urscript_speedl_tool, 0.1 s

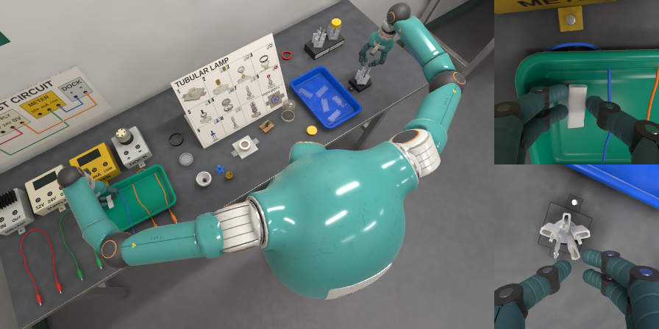R 456 964 853, -10 99 3, -82 -9 56, 11, tips 0 -14 146, 12 13 146, -12 14 146. L -573 1037 304, -1 100 0, 92 1 40, 17, tips 0 18 145, 12 -16 147, -12 -16 147. Base. Camera 1074, -4 92 39, 100 5 0

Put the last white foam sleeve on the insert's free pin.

speedl(in_tool([0.063, 0.037, -0.107, -0.08, -0.01, -0.38]), a=5) # right
rq_move(231) # right
set_thumb([0.000, -0.017, 0.000]) # right
set_index([0.000, 0.000, 0.000]) # right
set_middle([0.000, 0.014, 0.000]) # right
speedl(in_tool([0.005, -0.003, -0.169, -0.09, 0.02, -0.14]), a=5) # left
rq_move(226) # left
set_thumb([0.000, 0.000, 0.000]) # left
set_index([0.000, 0.000, 0.000]) # left
set_middle([0.000, 0.000, 0.000]) # left
set_base([0.000, 0.000, 0.00])
